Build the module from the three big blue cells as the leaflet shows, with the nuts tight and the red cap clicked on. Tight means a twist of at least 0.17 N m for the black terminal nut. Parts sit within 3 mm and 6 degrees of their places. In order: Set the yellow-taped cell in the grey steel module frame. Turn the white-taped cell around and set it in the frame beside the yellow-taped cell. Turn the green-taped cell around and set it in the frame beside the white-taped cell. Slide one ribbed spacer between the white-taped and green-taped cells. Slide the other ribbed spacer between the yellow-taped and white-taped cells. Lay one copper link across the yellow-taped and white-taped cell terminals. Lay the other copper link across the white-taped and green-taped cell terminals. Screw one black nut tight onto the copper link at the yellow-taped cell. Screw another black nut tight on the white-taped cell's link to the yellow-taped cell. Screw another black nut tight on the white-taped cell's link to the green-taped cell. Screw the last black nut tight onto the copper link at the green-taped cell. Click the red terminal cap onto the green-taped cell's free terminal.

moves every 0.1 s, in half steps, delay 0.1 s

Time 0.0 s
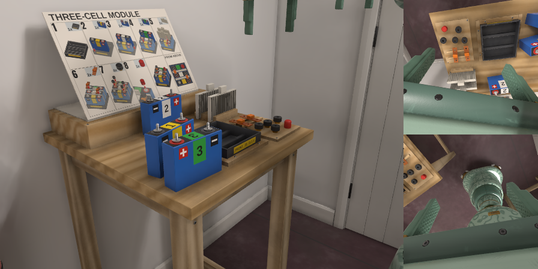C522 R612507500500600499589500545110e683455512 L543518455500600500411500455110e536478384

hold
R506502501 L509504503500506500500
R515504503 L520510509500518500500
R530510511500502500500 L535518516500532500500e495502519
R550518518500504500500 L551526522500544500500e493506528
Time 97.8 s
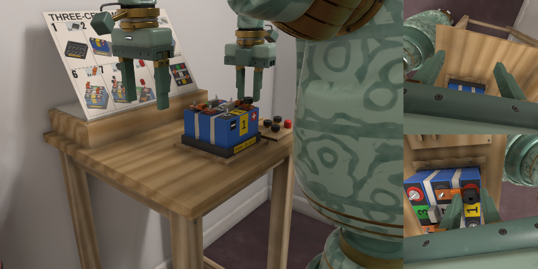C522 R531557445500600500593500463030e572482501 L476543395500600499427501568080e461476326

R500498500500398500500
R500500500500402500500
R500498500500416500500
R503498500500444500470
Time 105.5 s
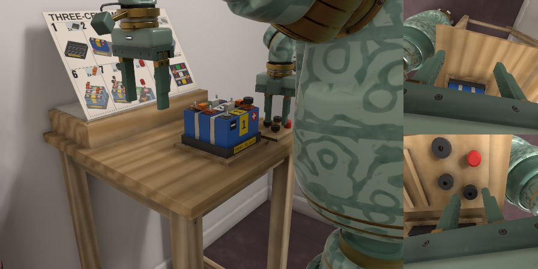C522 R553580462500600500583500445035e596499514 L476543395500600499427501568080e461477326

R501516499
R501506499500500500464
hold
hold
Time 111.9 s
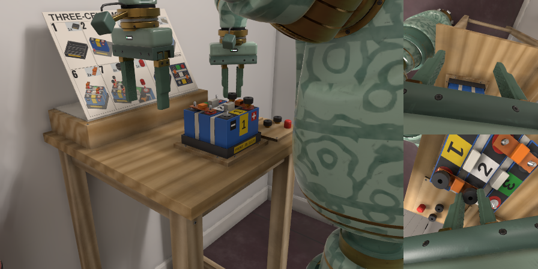C522 R522557454500600500401500516021e573502504 L476543395500600499427501568080e461477326

R500502494500566500510
R500502494500514500509
R499502496499462499500
R500498500499424499500
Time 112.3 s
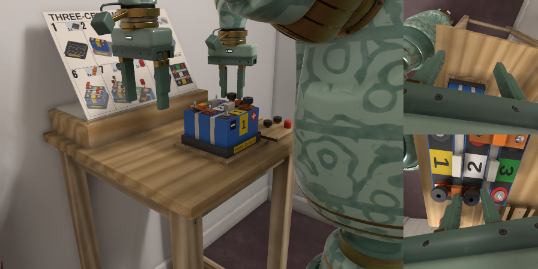C522 R521558453501600500404501529030e573503503 L476543395500600499427501568080e461477325

R503498500500402500500
R503498500499392501500
R501498499500388500500
R500498500500386500500
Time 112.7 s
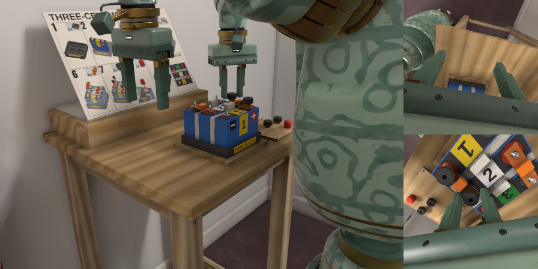C522 R522558453501600500411501455030e573497503 L476543395500600499427500568080e461477325

R500498500500386500500
R500500500500386500500
R501500499500386500500
R501498499499386499500
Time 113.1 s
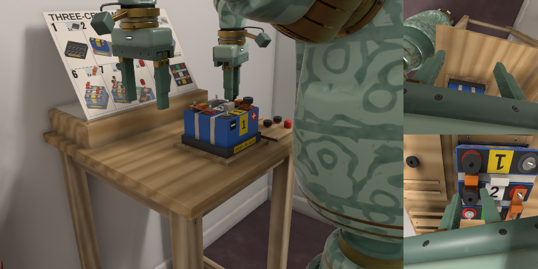C522 R522558453501600500473500404030e572491503 L476543395500600499427501568080e461477326

R500498500499386499500
R500498500500386500500
R503498500500386500500
R503498500500386500500
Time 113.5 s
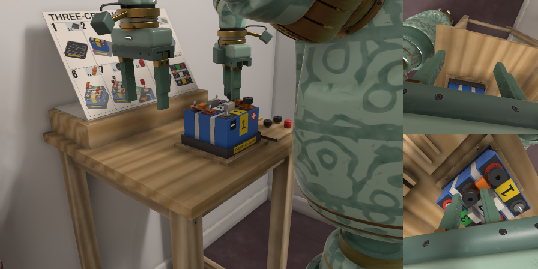C522 R522557453501600500554500416030e572485502 L476543395500600499427501568080e461476326

R500498500497386500500
R500500500499384499500
R500498500500386500500
R501498499500386500500
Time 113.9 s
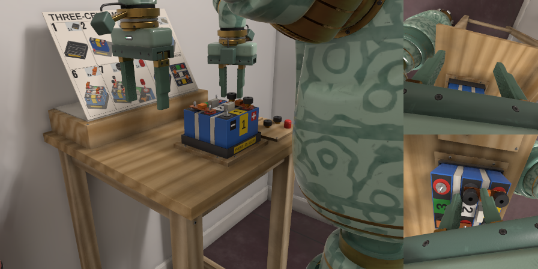C522 R522557453501600500599499484030e571481501 L476543395500600499427501568080e461477326

R501498499500388500500
R501500501499388499500
R500500500499394499500
R500498500500410500500
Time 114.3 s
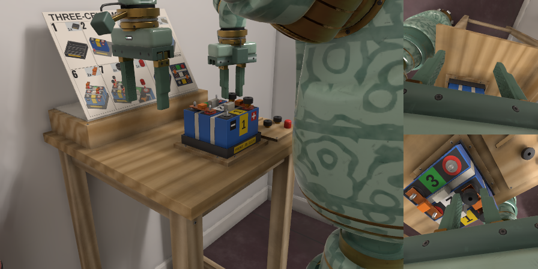C522 R522557453501600500580500560030e571477499 L476543395500600499427501568080e461477326

R501498499500434500469
R501498499500486500500
R501500501500538500500
R500500500500578500500
